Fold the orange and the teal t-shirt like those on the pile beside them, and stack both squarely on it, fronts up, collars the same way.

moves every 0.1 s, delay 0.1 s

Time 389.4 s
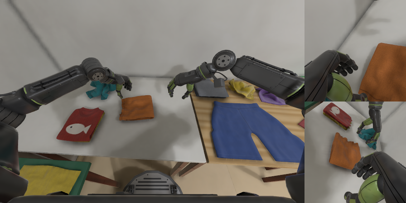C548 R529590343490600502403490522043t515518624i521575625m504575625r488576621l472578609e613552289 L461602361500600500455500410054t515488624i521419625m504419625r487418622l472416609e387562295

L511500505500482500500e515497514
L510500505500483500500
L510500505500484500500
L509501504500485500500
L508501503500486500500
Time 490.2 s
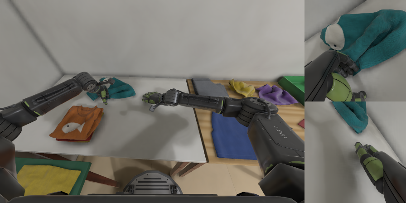C548 R500634360494599509441489580029t555604574i527643597m504652603r483645597l460623585e587575306 L425624367503599487521487403046t515483624i521423626m504423625r487422622l472421609e383570288

Rm500499500 Li499497500
R500498499 L500501498499501500500
R497490502499501499500m500499501 L499501498499505500500
R494482504498502499500m500498503e491486508 L498501498499508500500e497496498
R490477506498502499500m500501500 L497501498500510500500i500498500
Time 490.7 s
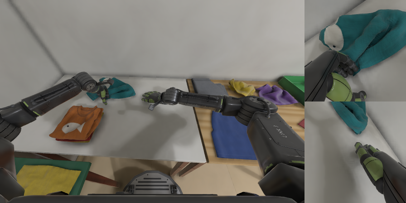C548 R498631360495600507442491581029t555604574i527643597m504652603r483645597l460623585e586574307 L425624367503599487516486402046t515483624i520422625m504423625r487422622l472421609e383570287

R488476508498502498500m500501499 L497501499500511501500
R485477509498503498500 L497501499499511501500i501499500
R482479510498504499500 L497500499499511500500
R478480512498504499500 L497500499499511500500
R475480514498503499500 L498501499500511500500
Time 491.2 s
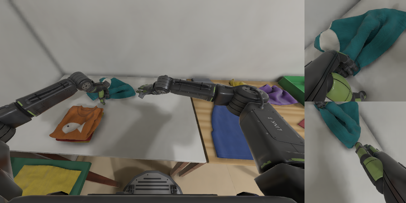C548 R490620365498600503446496584030t555604574i527643597m504653602r483645597l460623585e577566312 L423624367500599486496486401046t515483624i521422625m504423625r487422622l472421609e381569285

R472482514499503499500 L498501499500511500500
R471485515499504499500 L498500499499512500500i500499500
R471489515499504500500 L498500499499512501500
R473492514499504500500e462492503 L498500500500511501500m500499500
R476494513500503500500 L498500500500511500500i500500501
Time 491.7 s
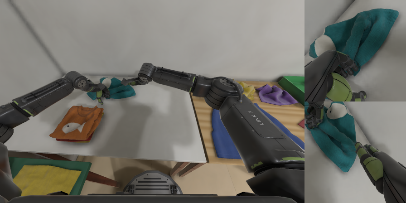C548 R475612374500600500452500588030t555604574i527643597m504653602r483645597l460623585e558562317 L422624368497599487475486404046t515483624i521422625m504423625r487422622l472421609e381568285

R478495513501503500500 L498500500500511500500i500500501
R480497511501503500500 L498500500499511500500
R483498509501503500500 L499501500499511501500
R491499505 L500501499500507501500i500501500
R498499501
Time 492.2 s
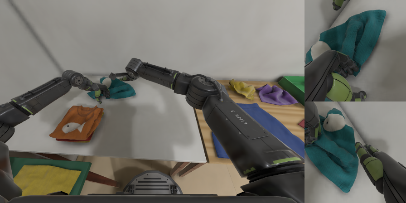C548 R464611380500600500457500590030t555604574i527643597m504653602r483645597l460623585e540560316 L421624369494599488457487411046t515483624i521423626m504423625r487422622l472421609e381568285

hold
hold
Li500499500
Rt511493504i499495505m500498502
Rt523468521i497487514m500488511r501495506l500499502
Rt514437539i495472523m500476518r502485514l503496506
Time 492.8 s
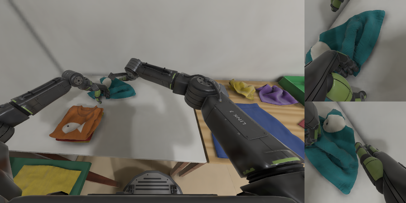C548 R463611380500600500457500590030t557603575i527642598m504652603r483645597l460623585e539560316 L421624369494599488456487411046t515483624i521423625m504423625r487422622l472421609e381569285

Rt480413546i495470521m500467517r504470521l507489512
Rt442412531i497478513m500468512r503476516l509488512
Rt449443514i499487506m500477506r502484508l508487511
Rt465469499m500488503r501488504
Rr501491503
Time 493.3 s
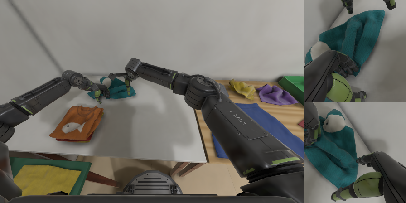C548 R463611380500600500457500590095t529499626i521607624m504612624r486616619l469610598e539560316 L421624369494599488456487411046t515483624i521423625m504423625r487422622l472421609e381569285

Rt493504499i500495501m500492500r501488502l502494504 L500500498
R501498497501500501500t496515500i500488501m500487500r500486501l501490505 L501497499
R501498495502500501500t498516501i500486501m500488500r500488500l501490505 L502494501
R501499495503501502500t499513500i500488500m500488500r500488500l501491504 L507495505503500498500
R501499494504501502500t500513500i500489500m500488500r500488500l501490502 L510498508507500496500
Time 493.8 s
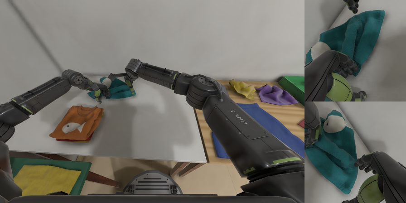C548 R463611379500600502457498590078t515503624i521594626m504596625r487597622l472595607e540560316 L421623369494599488456486411046t515483624i521422625m504423625r487422622l472421609e381568285

R501498493504500502500t500512500i500489500m500488500r500488500l500488501 L508501507508500496500
R501498494504500502500t500512500i500488500m500488500r500488500l500488500 L505501505508500497500i500501500
R501498494504501502500t500510500i500488500m500488500r500488500l500489500 L502504502
R501499493504501502500t500509500i500488500m500488500r500488500l500490500 L501506500e500499500
Rt501500500i500498500m500499500r500493500l500496500 Le501500501
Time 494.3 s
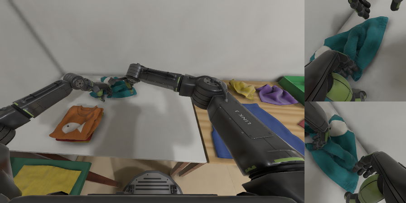C548 R463610377496599509459490590043t515520624i521577626m504578625r487579622l473578609e545561316 L424625373500600500456500410046t515483624i521423625m504423625r487422622l472421609e381571284

R501499498501500500500t501512497i500493498m500497499r500494500l500496500 L501502499500500500500
Rt500502500i500497500m500499500 Li500499500
R500499499t501515497i500490498m500493499
Rt499497502i500500501m500497501
Rt500505499i500498500m500498500 Lm500499501
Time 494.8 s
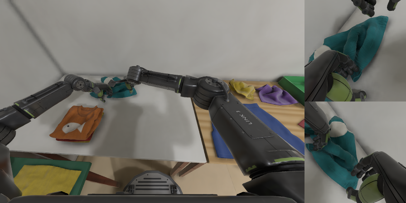C548 R463611376495599512459487590026t516529623i521567625m504571625r487569622l473571609e547561317 L424625374500600501456501410045t515483624i521424625m504423625r487423622l472421609e381571284

R501499498501500501500t499493501i500503501m500499500 Lt500495500i500505500m500504500r500505500l500506500
R501499496503501502500m500499500 L501501500
R501499494505501502500 L502501500m500505500r500505500l500506500
R501499494505501502500t500497501i500501500 L502501500t500496500i500505500m500504500r500505500l500505500
R500499493505501502500e505500500 L501501500t500497500i500505500m500504500r500505500l500505500
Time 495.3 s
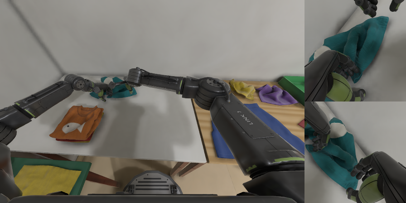C548 R463611375493598516460483590027t515527624i521568625m504569625r487569622l473571609e548562317 L424625374501600501456501410037t515479624i521428625m504427625r487427622l472426609e381571284

R500499494506500502500 L501501500t500496500m500504500r500505500l500505500
R500498495506500503500 L501501500t500496500i500505500m500504500r500505500l500505500
R500499495506501503500 L502501501t500496500i500505500m500504500r500505500l500505500
R500500495506501502500 Lt500496500i500505500m500504500r500505500l500505500
R499500495506501502500 L501502500t500496500i500505500m500504501r500505500l500505500
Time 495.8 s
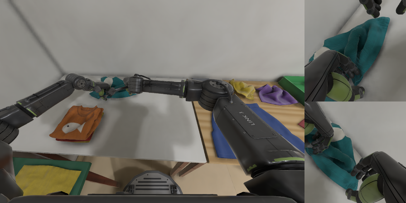C548 R462610373489596527462471588029t515525625i521568625m504569625r487569622l473571609e552564316 L425625375501600501456501410026t515474624i521434625m504433625r487435622l472434609e382571285

R499500495506501503500 L501502500t500496500i500505500m500504501r500505500l500505500
R499500496506502502500 L502502500t500496500i500505500m500504500r500505500l500505500
R498500497505502502500 L502502500t500496500i500505500m500505500r500506500l500505500
R496501496506502502500 L501502500t500496500i500505500m500505500r500506500l501505500
R496502496506502502500 L501502500t500495500i500505500m500504500r500506500l501505500
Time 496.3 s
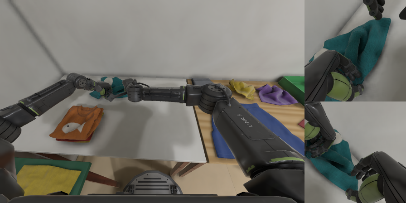C548 R461611371486592537466460585029t515525625i521568625m504569625r487569622l473571609e552567316 L426625376501600501456501410013t515468624i521441625m504440625r487443622l472442609e383571286

R495502496506502502500 L501502500t500495500i500505500m500505500r500506500l500505500
R494502497506502502500 L501502500t500495500i500505500m500504500r500506500l500505500
R494502497506501502500 Lt499495500i500506500m500504501l500505500
R495503497505501502500e493506498 Lt499495500i500506499m500504500
R495503497505502502500e492505498 Lt500494500i500506499m500505500
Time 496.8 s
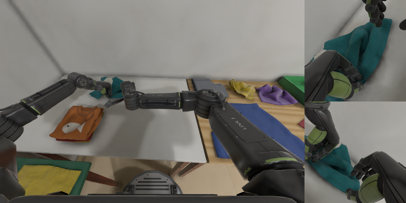C548 R458612370484586548471449581029t515525625i521568625m504569625r487569622l473571609e549572315 L426625377501600501456501410001t515463625i521448626m504447625r487452622l472449609e384571287

R495503498505502502500e491508497 L501499497t500492499m500505500
R495504498505502502500e493513495 L501494497t500494499i500503499m500501500
R496504498505502502500e493515494 L501489497t502480493i499510496m500504498
R496503498505501502500e493515494 L502484497t504467485i498517492m501507495
R497503498505501502500e494514494 L502482496502500499500t506459478i497522489m501510494
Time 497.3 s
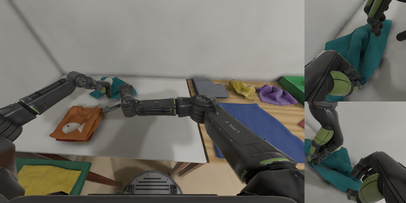C548 R455615370483581556476441577029t515525625i521568625m504569625r487569622l473571609e545578312 L426623377500600500456500410000t514462626i522450625m504450626r487453622l472451609e383570287

R497505499504501501500 L502482494504499498500
R497506499504500501500e495514494 L503483494506498497500
R497507500504500501500e497516492 L502484493506497497500
R498508501503500501500e496513493 L502486493506497497500t507466481
R499507501503500501500e496512493 L503488494505498498500
